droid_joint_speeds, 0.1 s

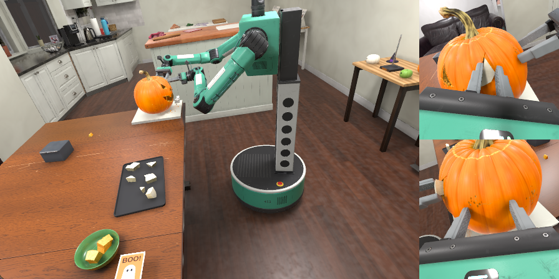R joints 57 24 -47 59 111 -69 -73, 759 -92 974, 8 90 -42, 100 -9 0, 70. L joints 45 8 -73 98 -38 -89 -128, 657 -25 992, 98 19 -10, 13 -89 -44, 22. Torso joints 672. Base. Camera 38 1480 1489, 22 -82 -54, -98 -18 -12

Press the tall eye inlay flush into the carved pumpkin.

[0.00, 0.00, 0.00, 0.00, 0.00, 0.00, 0.00, 0.36, 0.00, 0.00, 0.00, 0.00, 0.00, 0.00, 0.00, 0.82, 0.000, 0.000, 0.000, 0.00]
